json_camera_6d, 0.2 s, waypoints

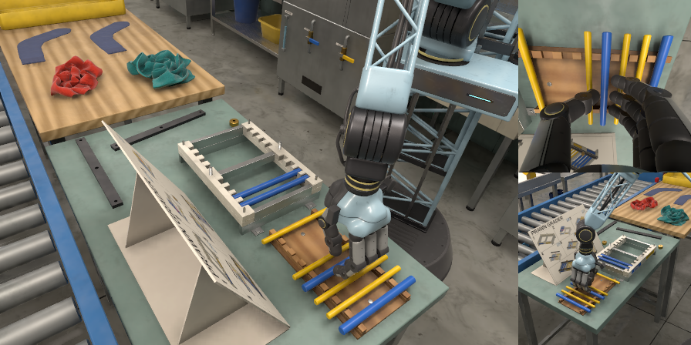R 168 162 754, -3 80 60, 57 51 -65, 16, tips 0 -21 175, 30 19 178, 0 19 178, -30 19 178. Base. Camera 1415, 5 -77 -63
{"arm": {"position": [0.168, 0.162, 0.754], "rotation": [0.824, -0.320, 0.467, 0.565, 0.512, -0.647], "gripper": 0.016, "thumb": [0.000, -0.021, 0.175], "index": [0.030, 0.019, 0.178], "middle": [0.000, 0.019, 0.178], "ring": [-0.030, 0.019, 0.178]}, "base": [0.000, 0.000, 0.000]}

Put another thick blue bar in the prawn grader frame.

{"arm": {"position": [0.169, 0.169, 0.759], "rotation": [0.824, -0.319, 0.468, 0.565, 0.511, -0.647], "gripper": 0.014, "thumb": [0.000, -0.020, 0.175], "index": [0.030, 0.018, 0.178], "middle": [0.000, 0.017, 0.178], "ring": [-0.030, 0.019, 0.177]}, "base": [0.000, 0.000, 0.000]}
